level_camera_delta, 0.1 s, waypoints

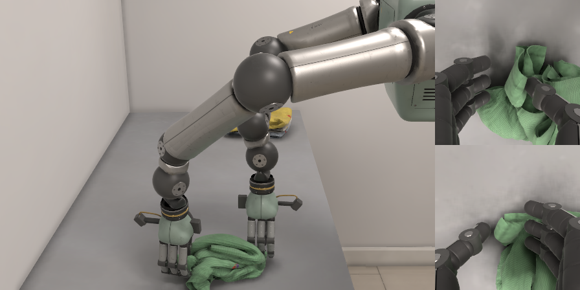R 89 738 1334, 0 100 -3, -13 -3 -99, 38, tips 0 -29 145, 23 27 147, 0 27 147, -23 27 146. L -101 711 1224, 4 96 26, 30 -26 92, 38, tips 0 28 145, 23 -27 147, 0 -27 147, -23 -27 147. Base. Camera 763, -1 33 94, 100 3 0

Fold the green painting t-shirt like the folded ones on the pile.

R500502500500500502499t500500500i500499500m500499500r500503501 L500500501t500500500i500500500m500501500r500501500 B500500500
